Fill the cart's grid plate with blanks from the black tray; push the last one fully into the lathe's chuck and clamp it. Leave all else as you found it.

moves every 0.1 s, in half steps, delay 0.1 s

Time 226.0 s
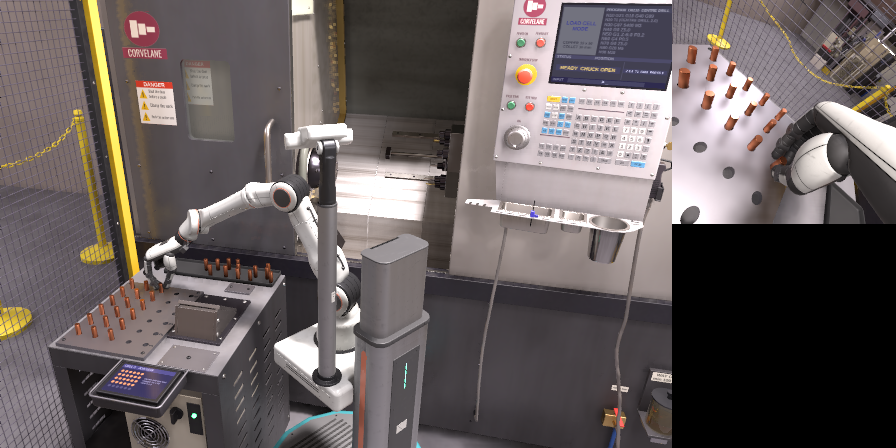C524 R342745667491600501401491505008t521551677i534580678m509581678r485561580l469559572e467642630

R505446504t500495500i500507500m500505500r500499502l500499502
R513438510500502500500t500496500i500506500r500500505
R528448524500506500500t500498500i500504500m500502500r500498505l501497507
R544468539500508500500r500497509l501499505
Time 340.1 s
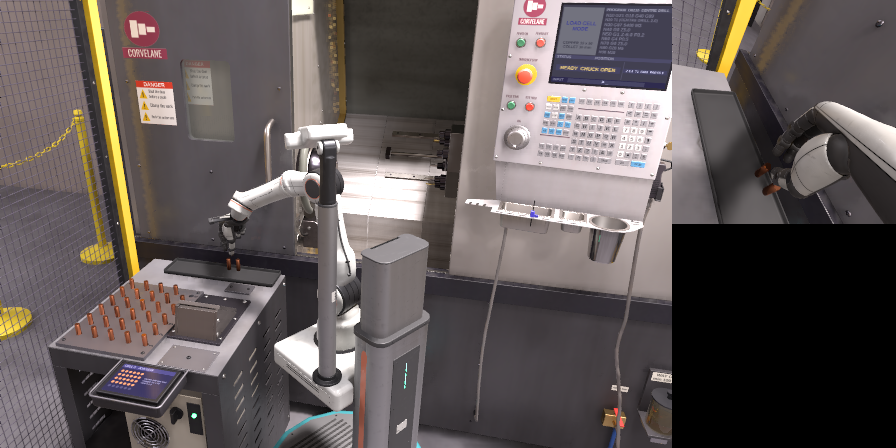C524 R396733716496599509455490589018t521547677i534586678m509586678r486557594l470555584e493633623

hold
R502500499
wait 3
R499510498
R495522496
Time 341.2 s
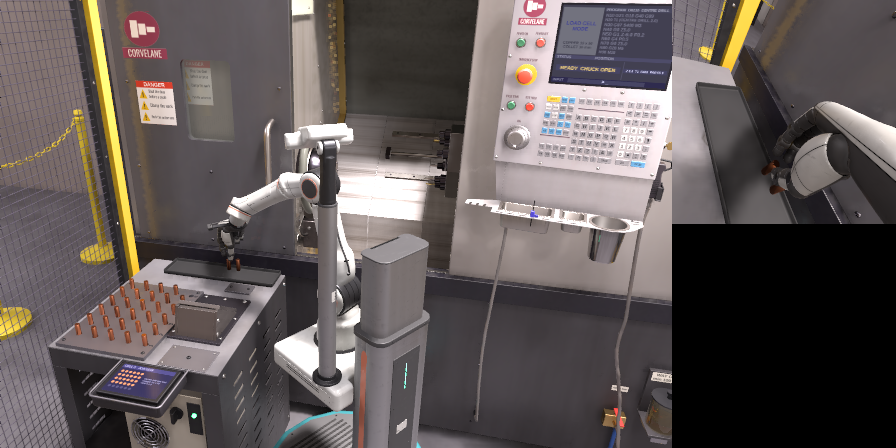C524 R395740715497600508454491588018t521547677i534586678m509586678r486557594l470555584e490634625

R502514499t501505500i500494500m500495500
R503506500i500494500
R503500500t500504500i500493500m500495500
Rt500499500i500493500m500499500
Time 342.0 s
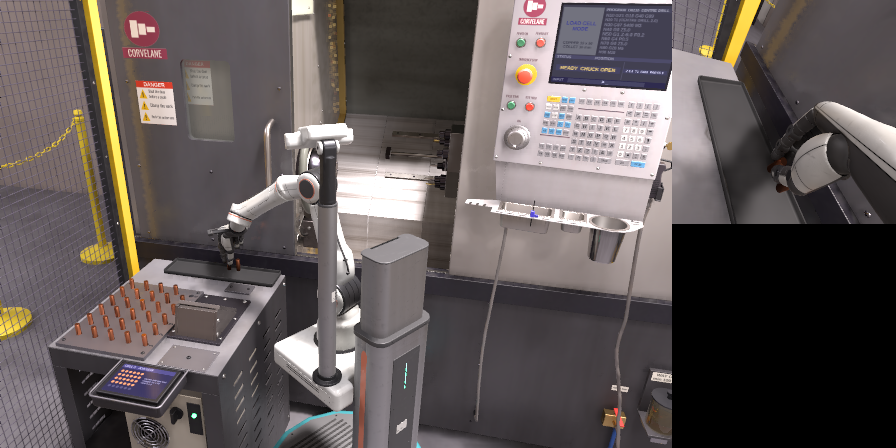C524 R395744715497600509454491588007t521552676i534578678m509581677r486557593l470555584e488634626

R502482499i499495498m500495498r500500496l501501496
R502462499r500500496l501501496
R499440496t501510497i499494498r500501496
R495430486500498500500t501511497m499494498r500501496l500501497
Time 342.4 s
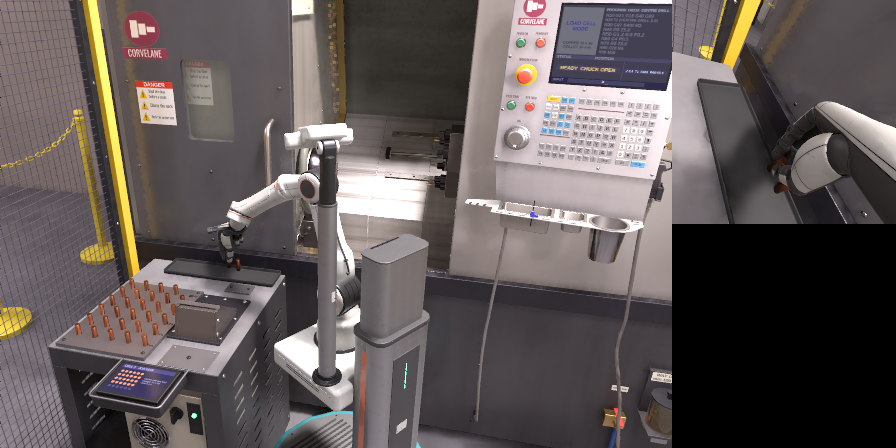C524 R395740715496600509454491588006t522553676i534578678m509581677r486557588l470557578e489634625

R485438466499494498500t501512497r500501496l500501497
R474456445495490496500t501513496i498493498m499493497r500501496l500501497
R465478424494486495500t501513496m500492497r499501496l500501497
R459494408491482494500t501513496r499501497
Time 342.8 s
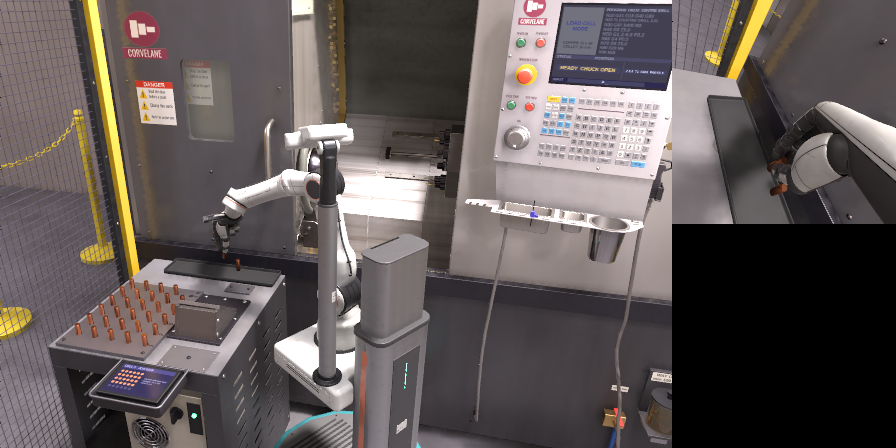C524 R391728708497600508451492587004t522554676i534578678m508581678r486558583l470558574e493632621

R454500402491480494500r499502498l500501499
R454500402491482494500
R454500402491482494500
R454502402491482494500r500502499
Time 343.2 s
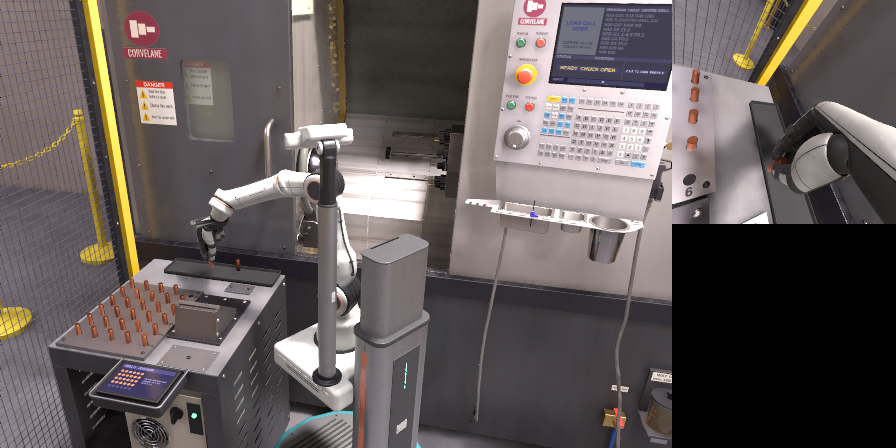C524 R382728687501600502439499579004t522554676i534577678m509581678r486559580l469559572e493632618

R457504407489482496500
R461510414490482497500
R470528433493486498500
R482546459494492499500
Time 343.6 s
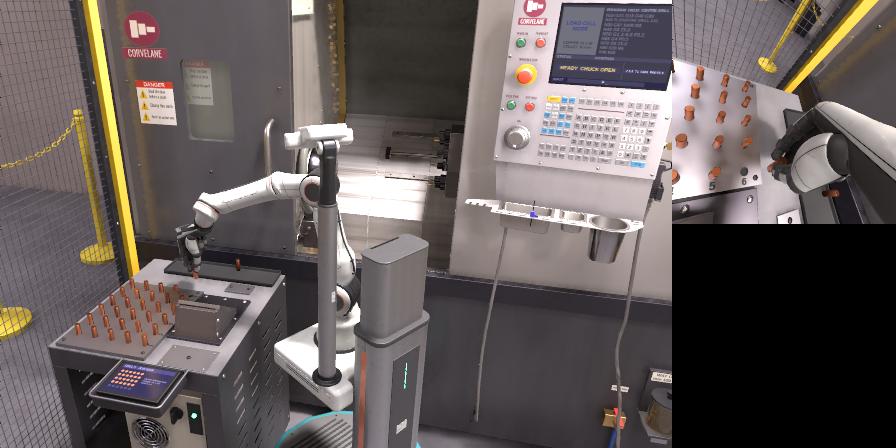C524 R372729667505600498429505570004t522554676i534577678m509581678r486561579l469559572e490633617

R492548479
R501540494
R503520500498500501500
R503506500
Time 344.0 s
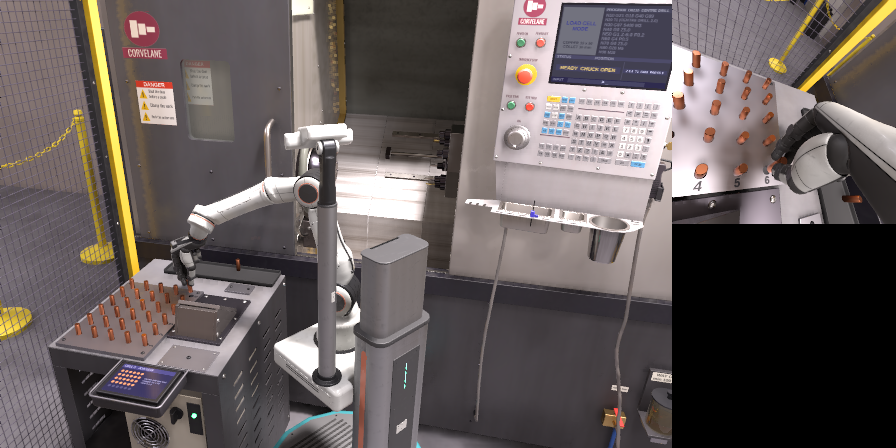C524 R369738661506600496427508568004t522554676i534577678m509581678r486561579l469559572e485634618

hold
hold
R504506499
R504512499
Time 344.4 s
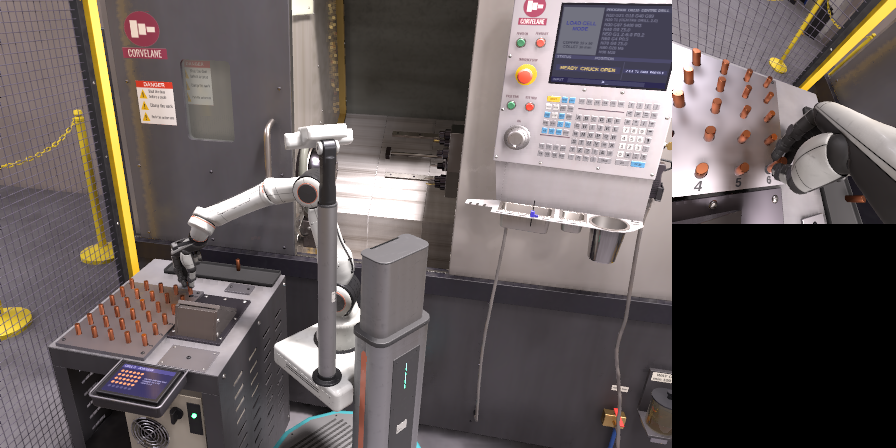C524 R369740661506600495427508568004t522554676i534577678m509581678r486561579l469559572e485634618

R503512500
R501506502
R502504503
R502504503501500502500
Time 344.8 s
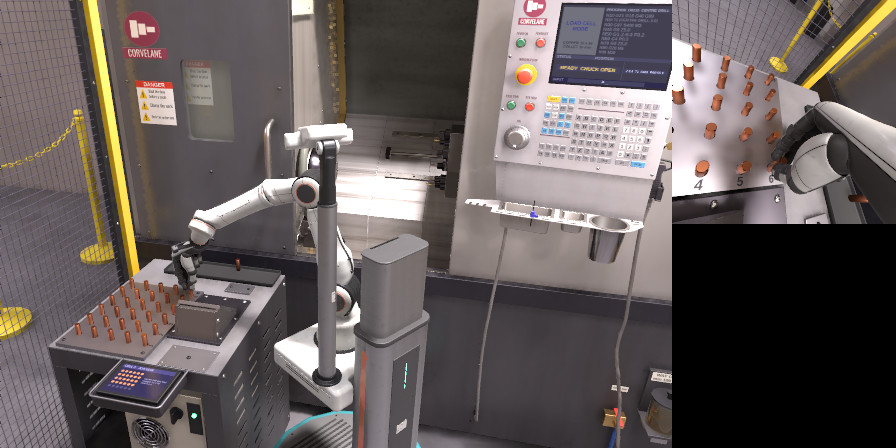C524 R369742661506600495427508568004t522554676i534577678m509581678r486561579l469559572e484634618

R504506499506500505500
R508506494511500512500
R513508490515500516500
R513508490516500518500
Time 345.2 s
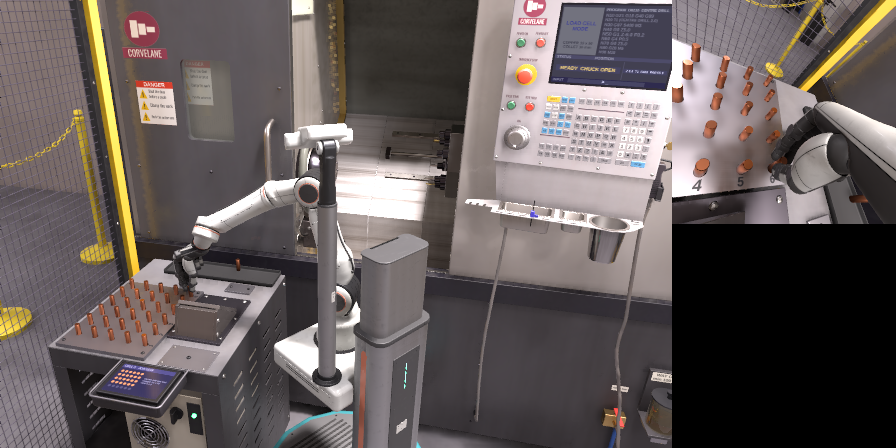C524 R370744660501600501427500568004t522554676i534577678m509581678r486561579l469559572e486634617

R510506493
R505502496504500505500
hold
R503500500
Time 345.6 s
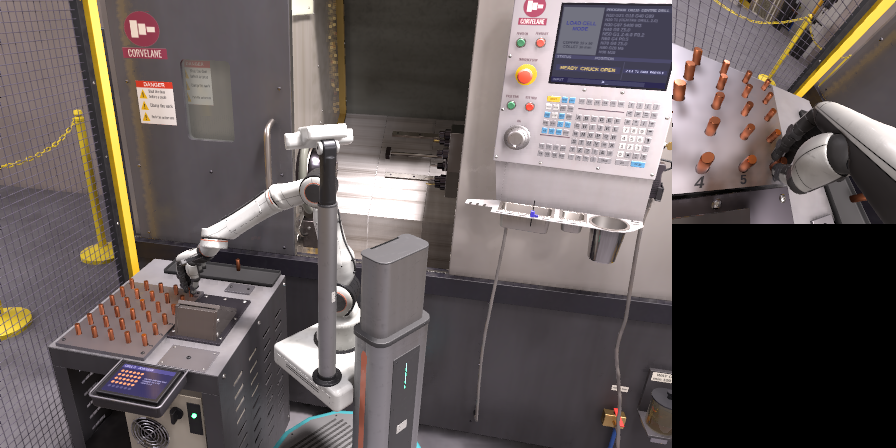C524 R371745659493600507427490568004t522554676i534577678m509581678r486561579l469559572e490633616

Rt500510497i499496498m500494497
R503502500t500503499i500499499m500498499
Rt500499500i500501500m500501500
Ri500501500m500501500
R501500502t500498500i500502500m500502500
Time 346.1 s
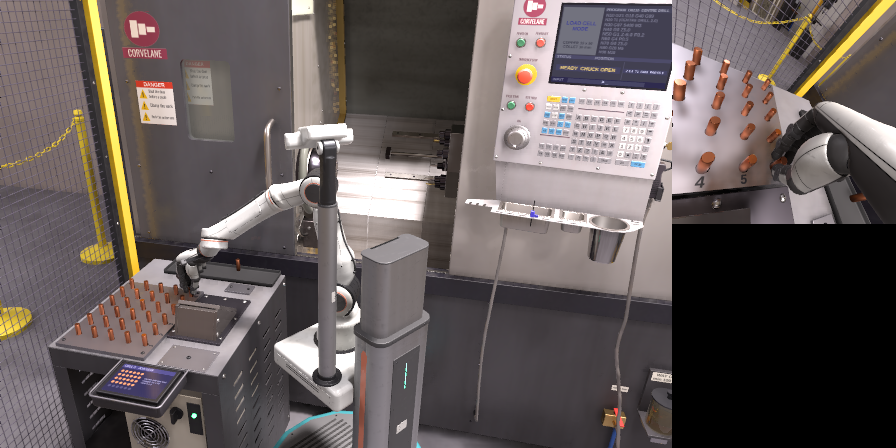C524 R371745659493600507427490568007t522552676i534578678m509582678r486561579l469559572e490633616

R501486502t500498500i500502500m500502500
R503468500t500495500i500507500m500505500r500499502l500499502
R505448504t500495500i499507500r500500505
R510440513499504498500t500497500i500505500m500501500r500498505l501497507
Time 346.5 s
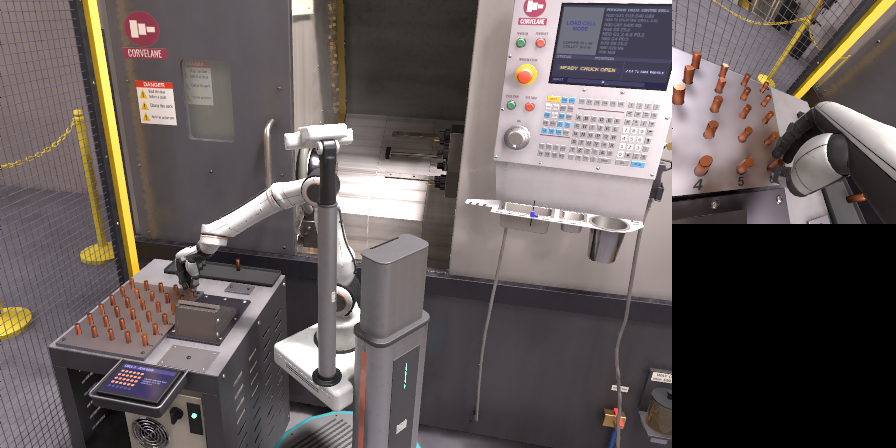C524 R371741660494600507427490568015t521549676i534583678m509586678r486560581l469559573e491632615

R520450530499512498500i500501500r500497509l501499504
R532468549500518500500l502497505
R544484569500524500500r500501505l501498504
R553494580500530500500r500500503l501498504
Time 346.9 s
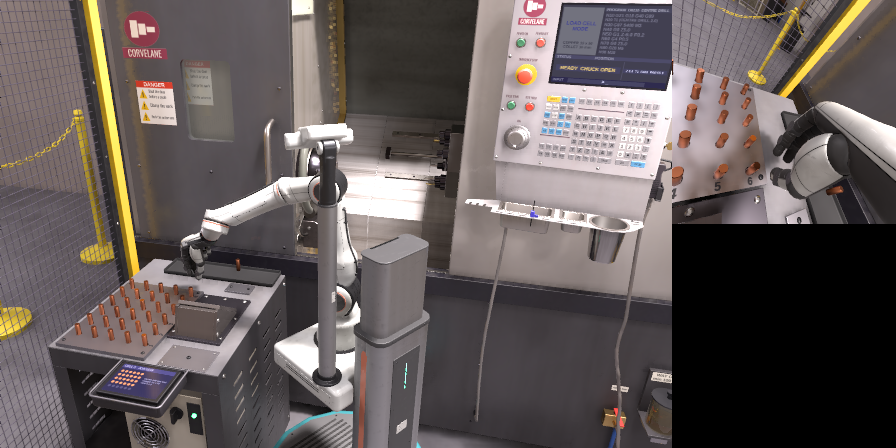C524 R376732668494600507434491575018t521547676i534586678m509586678r486557590l470555580e496632614

R556498585500532500500r500500503
R559498588502534499500l500500502
R559500588503534498500l500501502
R557500590504534499500
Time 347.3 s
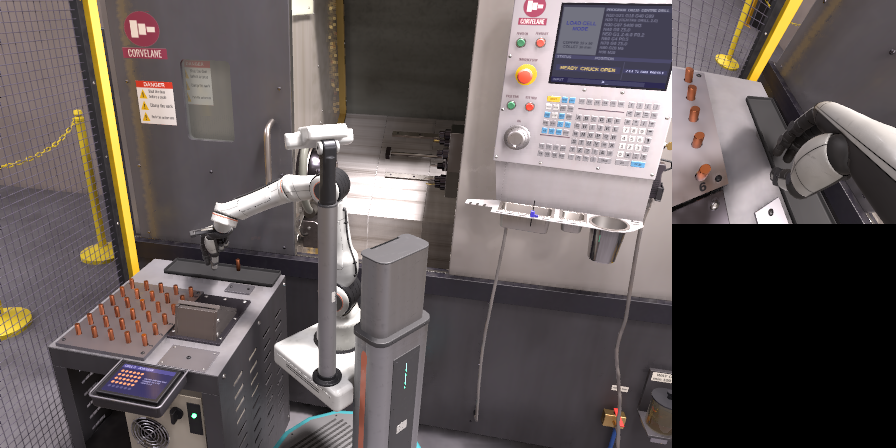C524 R388732686496600507454492588018t521547676i534586678m509586678r486558593l470554583e498632615

R556498588503532500500
R556498585502532499500
R551500574503530498500
R541500562503524498500
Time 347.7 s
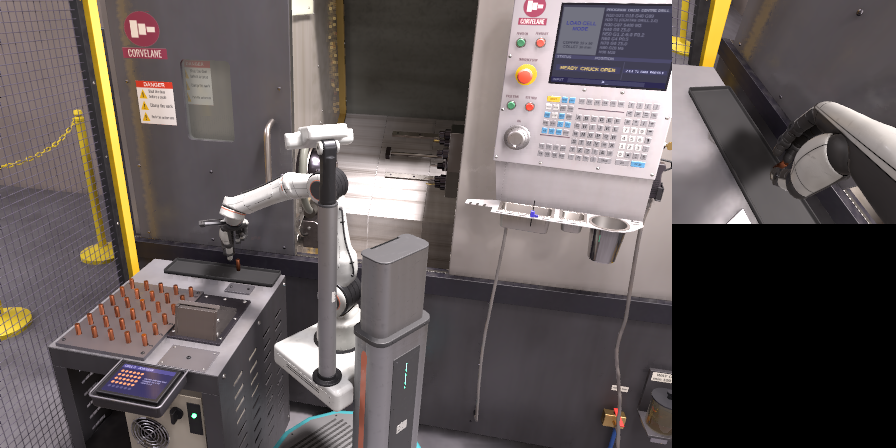C524 R400732705498600508476492597018t521547676i534586678m509586678r486558594l470555584e496632618

R528502544503516498500
R516506525502510499500
R508504511
hold
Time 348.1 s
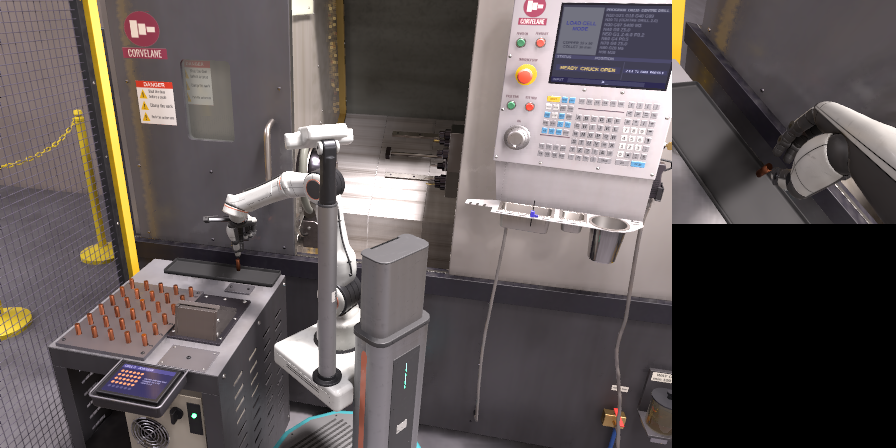C524 R405733713499600508487492599018t521547676i534586678m509586678r486558594l470555584e493632621

hold
hold
R499510498503502500500
R495524496
